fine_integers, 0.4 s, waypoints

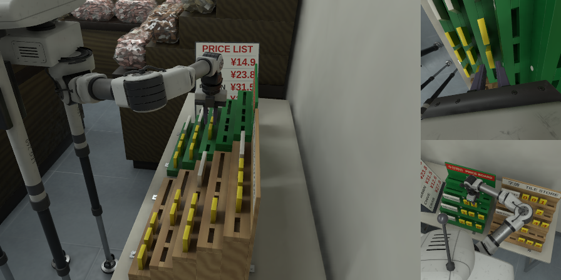R 658 144 198, 1 0 -100, 100 0 1, 22. Base. Camera 760 -900 783, -8 84 -54, 99 11 3
65783,14352,19784,22128,22214,66,2190,0,0,0

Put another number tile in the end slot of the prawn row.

63235,-88,20028,22156,22211,56,2190,-7,-3,-1
